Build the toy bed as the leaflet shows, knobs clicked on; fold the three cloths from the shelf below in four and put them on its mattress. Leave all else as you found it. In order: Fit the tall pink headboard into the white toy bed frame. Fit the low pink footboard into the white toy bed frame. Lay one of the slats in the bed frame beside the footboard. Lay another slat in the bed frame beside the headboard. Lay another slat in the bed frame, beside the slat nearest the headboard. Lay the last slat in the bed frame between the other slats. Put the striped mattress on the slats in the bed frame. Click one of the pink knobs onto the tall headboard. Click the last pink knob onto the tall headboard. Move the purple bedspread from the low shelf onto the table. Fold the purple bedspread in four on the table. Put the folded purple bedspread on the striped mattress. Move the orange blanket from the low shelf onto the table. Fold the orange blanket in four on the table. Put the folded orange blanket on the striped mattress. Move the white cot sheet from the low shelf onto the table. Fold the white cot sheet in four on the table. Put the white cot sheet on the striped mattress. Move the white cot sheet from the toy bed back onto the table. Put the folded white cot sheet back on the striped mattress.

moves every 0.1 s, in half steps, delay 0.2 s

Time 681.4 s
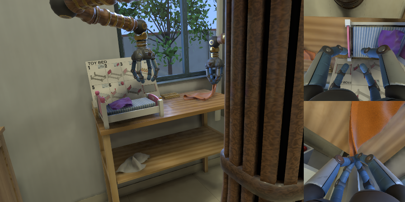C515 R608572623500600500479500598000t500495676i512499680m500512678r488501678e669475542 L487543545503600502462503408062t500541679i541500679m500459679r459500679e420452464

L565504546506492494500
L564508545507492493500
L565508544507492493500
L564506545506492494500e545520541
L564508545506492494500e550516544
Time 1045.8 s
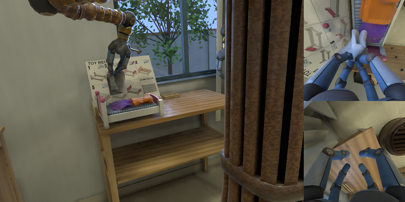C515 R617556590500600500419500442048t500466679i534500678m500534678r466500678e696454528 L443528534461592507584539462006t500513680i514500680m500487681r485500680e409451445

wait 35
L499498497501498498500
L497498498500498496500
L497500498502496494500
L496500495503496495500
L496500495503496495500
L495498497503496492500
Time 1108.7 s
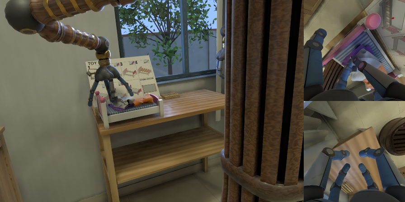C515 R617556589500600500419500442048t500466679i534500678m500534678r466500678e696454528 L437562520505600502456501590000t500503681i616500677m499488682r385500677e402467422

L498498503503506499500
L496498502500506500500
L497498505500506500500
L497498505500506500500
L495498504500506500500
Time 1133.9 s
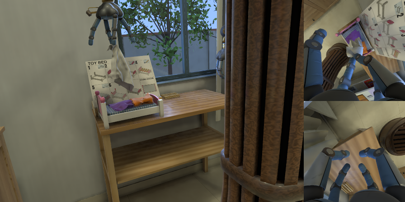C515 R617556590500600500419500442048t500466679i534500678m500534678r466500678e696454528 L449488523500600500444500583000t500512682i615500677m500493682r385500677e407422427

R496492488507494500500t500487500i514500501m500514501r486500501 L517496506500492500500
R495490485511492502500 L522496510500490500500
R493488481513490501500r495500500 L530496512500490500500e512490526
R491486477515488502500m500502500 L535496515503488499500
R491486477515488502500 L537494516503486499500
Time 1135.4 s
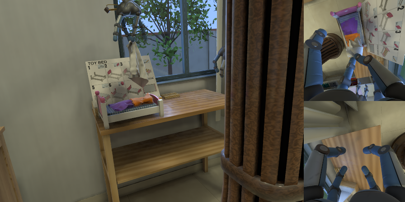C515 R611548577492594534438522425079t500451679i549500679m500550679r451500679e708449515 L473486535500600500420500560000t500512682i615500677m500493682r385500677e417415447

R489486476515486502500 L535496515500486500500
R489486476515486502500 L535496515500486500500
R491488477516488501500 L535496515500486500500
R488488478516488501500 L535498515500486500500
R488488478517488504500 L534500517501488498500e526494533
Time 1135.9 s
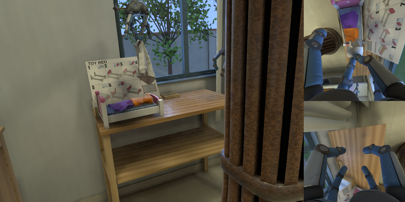C515 R608545572486587546447533422079t500451679i549500679m500550679r451500679e713451509 L483485540500600500413500549000t500512682i615500677m500493682r385500677e421418456

R488490478516488505500 L534500517501488498500
R486492477513488509500 L534500517502488501500
R482492479515490510500 L534502517502490501500
R482494479515490510500 L534504517501490498500
R481496478514488511500 L533504519501490498500e527500532
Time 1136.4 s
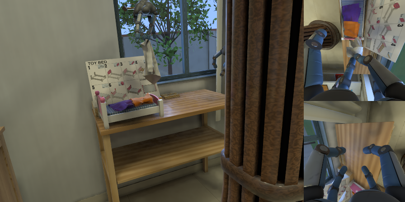C515 R604542567476579556455542422079t500451679i549500679m500550679r451500679e718457502 L493485546499600500407500538000t500512682i615500677m500493682r385500677e428417464

R482496479514488511500 L531504518500490500500
R482494479515490510500 L534502517500490500500
R482494479515490510500 L533504519503488499500
R482496479514488511500 L533504519503488499500
R481496478514488511500 L534504517500490500500e533500530
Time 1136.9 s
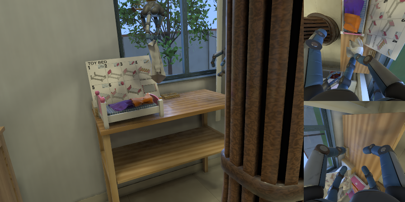C515 R599540562464568564458549424079t500451679i549500679m500550679r451500679e723468491 L503487552500600499404500529000t500512682i615500677m500493682r385500677e435417473

R481496478514490511500 L534504517500490500500e534498529
R482496479515490510500 L534504517503490499500
R483494482515490510500 L533504519503488499500
R481494481514488511500 L533504519500488500500
R482496479514488511500 L533504519500490500500
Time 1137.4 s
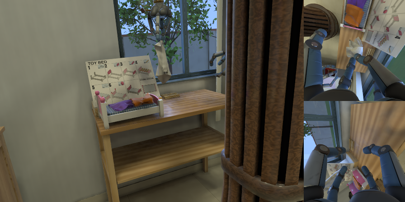C515 R594539558452556567461555426079t500451679i549500679m500550679r451500679e726480478 L511488557500600500402500519000t500512682i615500677m500493682r385500677e442417480

R482496479514490511500 L534504517501490498500e535502527
R482496479515490510500e498532463 L534504517503490499500
R481496481515488510500e499518476 L531502518502490501500
R480496480514488511500e499518476 L533502519500488500500
R481496481514488511500e497524472 L533504519501488498500
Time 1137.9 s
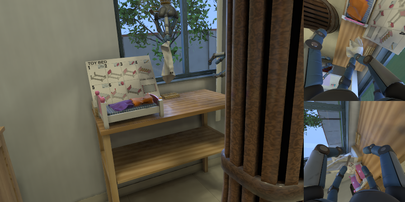C515 R589538553440542569462561430079t500451679i549500679m500550679r451500679e726490465 L521490563500600500400500509000t500512682i615500677m500493682r385500677e451418487

R481496481515490510500e496528473 L534504517503490499500
R481496481515490510500e496520483 L532504516502490501500
R483496482511490509500e498508496 L529502514500490500500
R488496485509492508500e498504499 L523502512501492498500
R489496488508494505500e497506501 L516502508503494499500
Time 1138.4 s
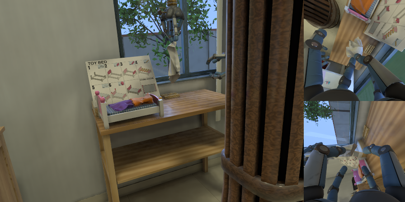C515 R583536548429524566463568436079t500451679i549500679m500550679r451500679e725496458 L532491569499600500400499497000t500512682i615500677m500493682r385500677e461419493

R492498490505494503500e498506499 L510502504
Re499502502 L504500500500498500500
R499498497
hold
hold
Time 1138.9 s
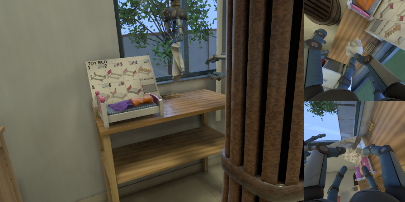C515 R581536546425518563464569438079t500451679i549500679m500550679r451500679e725497458 L536492572500600500400500492000t500512682i615500677m500493682r385500677e465420495

hold
hold
L499496494
hold
hold
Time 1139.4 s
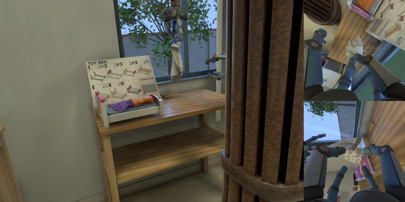C515 R581536546425518563464569438079t500451679i549500679m500550679r451500679e725497458 L536492572500600500400500492000t500512682i615500677m500493682r385500677e465420495

hold
hold
hold
hold
hold
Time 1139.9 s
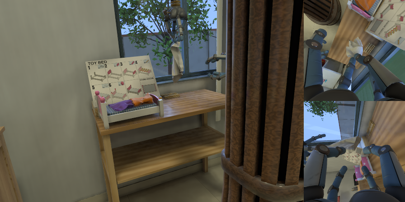C515 R581536546425518563464569438079t500451679i549500679m500550679r451500679e725497458 L536492572500600500400500492000t500512682i615500677m500493682r385500677e465420495

hold
hold
hold
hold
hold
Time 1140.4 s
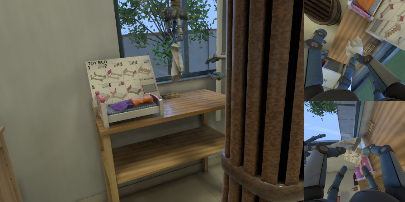C515 R581536546425518563464569438079t500451679i549500679m500550679r451500679e725497458 L536492572500600500400500492000t500512682i615500677m500493682r385500677e465420495

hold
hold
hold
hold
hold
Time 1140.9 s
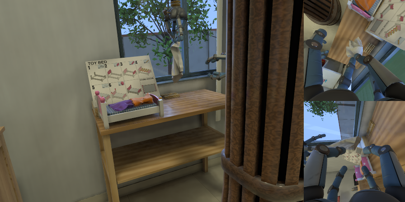C515 R581536546425518563464569438079t500451679i549500679m500550679r451500679e725497458 L536492572500600500400500492000t500512682i615500677m500493682r385500677e465420495

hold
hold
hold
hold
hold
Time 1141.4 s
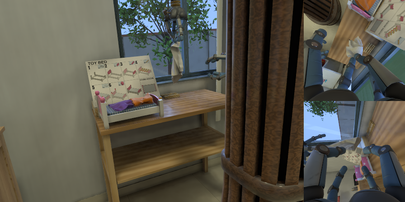C515 R581536546425518563464569438079t500451679i549500679m500550679r451500679e725497458 L536492572500600500400500492000t500512682i615500677m500493682r385500677e465420495

L498498496500498500500
R498498496502500501500 L498498496500496500500
Re498504503 L499498497500492500500
L499498497500490500500
R498500496 L499498497500488500500
Re498500506 L498498496500486500500
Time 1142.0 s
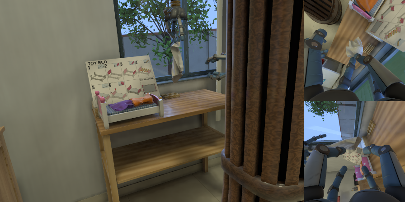C515 R581536546425517563464570438079t500451679i549500679m500550679r451500679e725497457 L536492572500600500401500487000t500512682i615500677m500493682r385500677e465420495

R498498496502498501500e500500504 L498498496500484500500
R498498496e499502502 L498498496500484500500
Re499502502 L499496497500486500500
R498500496e498500506 L499496497501486498500
R499500494502498501500e500500504 L498498496501484498500
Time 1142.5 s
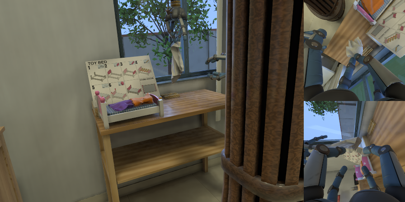C515 R581536545424516563464570438079t500451679i549500679m500550679r451500679e725497458 L536492572499600499404499474000t500512682i615500677m500493682r385500677e466419495

Re499502502 L498498496500484500500
R498498496 L499498497500486500500
R496498495 L499498497500486500500
R496498495501498503500e498502503 L498498496500484500500
Re499502502 L498496496502484501500
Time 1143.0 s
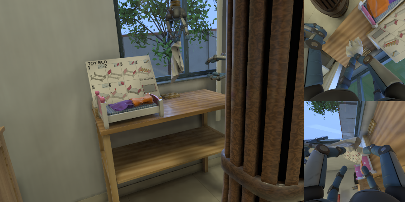C515 R580536545423515562464570438079t500451679i549500679m500550679r451500679e725497458 L536492572500600500408500460000t500512682i615500677m500493682r385500677e466418495

L499498497502484501500
R499500497 L499498497500484500500
R498500496e498502503 L499498497500486500500
R498498496502498501500e500500504 L498498496500486500500
R498498496 L498498496501484498500
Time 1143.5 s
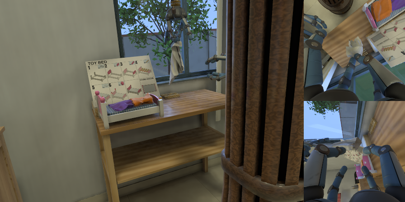C515 R580536544423514562464570438079t500451679i549500679m500550679r451500679e725498457 L536492572499600500416499446000t500512682i615500677m500493682r385500677e466417495

L498498496501484498500
R498498496e499502502 L499496497500486500500e508494503
R498500496502498501500e499502502 L499498497500486500500
R499500494e498502503 L499498497500484500500
Re498502503 L498498496500484500500e501516506
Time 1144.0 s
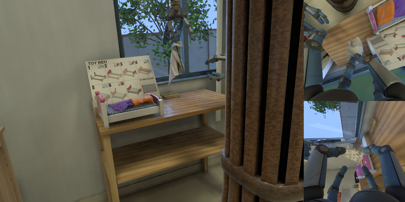C515 R580536544422514561464570438079t500451679i549500679m500550679r451500679e725498458 L536491572500600500423500436000t500512682i615500677m500493682r385500677e466416494

R498498496 L498496496500484500500
R496498495502498501500e498502503 L498498496500484500500e500520507
Re497502505 L499498497500486500500
R498500496 L499500497500486500500
L499498497500484500500
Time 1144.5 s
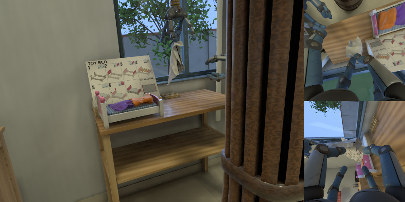C515 R579536544421512560464570439079t500451679i549500679m500550679r451500679e725498458 L536491572500600499435499424000t500512682i615500677m500493682r385500677e466418495

R498498496502498501500e497506501 L498496496500484500500
Re499504502 L498496496500486500500
R498498496 L498498496500486500500
R498498496e498502503 L499498497500484500500
R498500496499498502500e498502503 L499498497503484499500
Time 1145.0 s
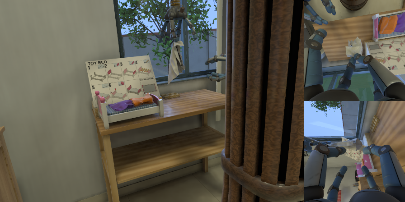C515 R579536543420511559464570439079t500451679i549500679m500550679r451500679e725498458 L536491572500600499447499415000t500512682i615500677m500493682r385500677e466418495

R498500496501498503500e498500506 L498498496503486499500
Re500496512 L498498496500486500500
R498498496e500494514 L499498497500484500500
R498500496e501492517 L499498497500484500500
R499500494502498501500e500490519 L498498496500484500500
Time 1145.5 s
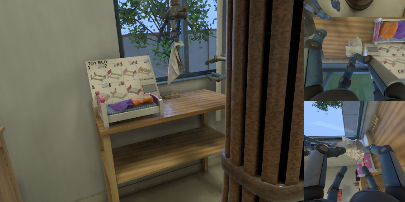C515 R579536543420510559464570438079t500451679i549500679m500550679r451500679e725497459 L536491572500600500460500408000t500512682i615500677m500493682r385500677e466417494

Re501488520 L498498496500484500500
R496498495e500488522 L499498497500486500500
Re499488523 L499496497500486500500
Re499486523 L498498496500484500500
R498500496502498501500e501486524 L499498494501484498500
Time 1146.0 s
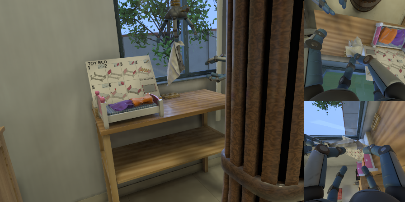C515 R578537542419509558464570439079t500451679i549500679m500550679r451500679e725494463 L536491572500600500474499403000t500512682i615500677m500493682r385500677e466416494

Re500486526 L499498494501484498500
Re500484526 L498498496500486500500e503514507
R498498496e499484528 L499496497500486500500e501522510
R496500495502498501500e497486527 L499498497500484500500
Re498486525 L498500499500484500500
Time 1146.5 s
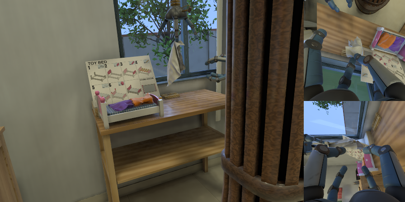C515 R578537542419508557464570439079t500451679i549500679m500550679r451500679e725490469 L536491572500600500489500401000t500512682i615500677m500493682r385500677e466416494

Re497484527 L499498497500486500500
R499498494 L499498494500486500500
R497498493502498501500 L498498496500484500500
L498496496500484500500
L499496497500484500500
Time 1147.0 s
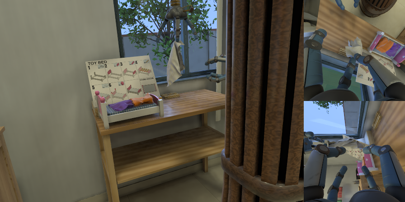C515 R578537542418507557464571439079t500451679i549500679m500550679r451500679e725486475 L536491572500600499504499400000t500512682i615500677m500493682r385500677e466417494

R498500496 L499498497502484501500
R498500496499498502500 L499500497502486501500
R498498496501498503500 L498498496501486498500
R498498496 L498496496501484498500
L498498496500484500500
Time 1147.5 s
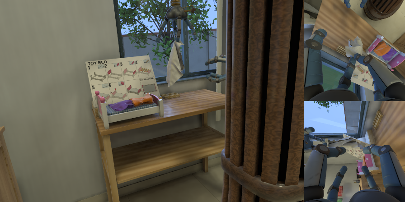C515 R577537541417506555464570438079t500451679i549500679m500550679r451500679e725486475 L536491572500600500519500402000t500512682i615500677m499493682r385500677e466416494

R498500496 L499498497500486500500
R498500496502498501500 L499498497500486500500
L498498496500484500500
R498498496 L498498496500484500500
L498496496500484500500
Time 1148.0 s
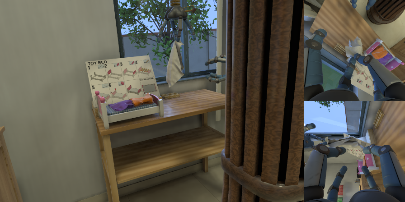C515 R577537541416505555464571439079t500451679i549500679m500550679r451500679e725487475 L536491572500600500533500406000t500512682i615500677m499493682r385500677e466416494

R498498496502498501500 L500496496500484500500
R498498496 L500498496500486500500e501514506
R498500496 L499498497500486500500
L497498498500484500500e498520506
R498498496 L498498496500486500500
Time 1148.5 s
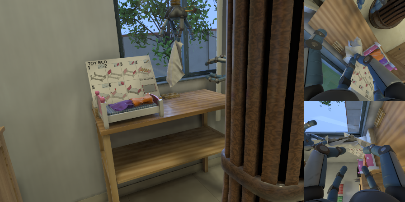C515 R577537541416504554464571439079t500451679i549500679m500550679r451500679e725486476 L536491572500600499546500411000t500512682i615500677m499493682r385500677e466416494

L498500496500490500500
R498498496502498501500 L499498497502492501500
hold
L500498496501498498500
hold
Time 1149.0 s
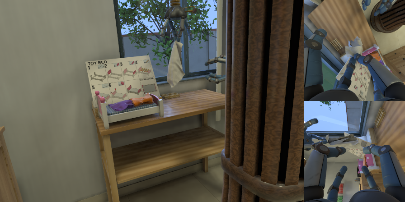C515 R577537540415503553464571439079t500451679i549500679m500550679r451500679e724486476 L536491572500600500556500417000t500512682i615500677m499493682r385500677e466418495

hold
L499496497500500500500
hold
L499498497
hold
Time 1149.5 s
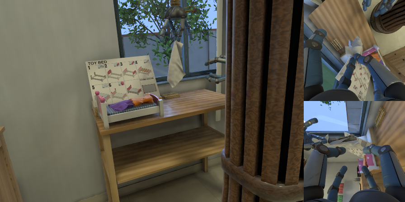C515 R576537540415503553465571439079t500451679i549500679m500550679r451500679e724486477 L536491572500600500557500418000t500512682i615500677m499493682r385500677e465418495

hold
hold
L498498496
hold
hold
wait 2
